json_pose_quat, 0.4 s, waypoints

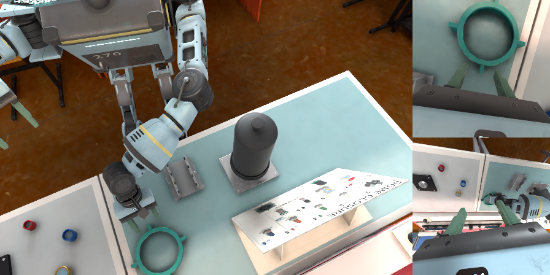R 495 -207 359, 34 25 -91, -58 81 0, 70. L 682 18 39, 40 13 -91, 32 -95 0, 59. Base. Camera 901 208 951, -47 3 -88, 16 99 -5
{"right": {"position": [0.495, -0.207, 0.359], "rotation": [0.206, -0.299, 0.929, 0.066], "gripper": 0.070}, "left": {"position": [0.682, 0.018, 0.039], "rotation": [0.034, -0.964, -0.156, -0.214], "gripper": 0.059}, "base": [0.000, 0.000, 0.000]}

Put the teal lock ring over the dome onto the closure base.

{"left": {"position": [0.683, 0.017, 0.017], "rotation": [0.038, -0.962, -0.160, -0.218]}}
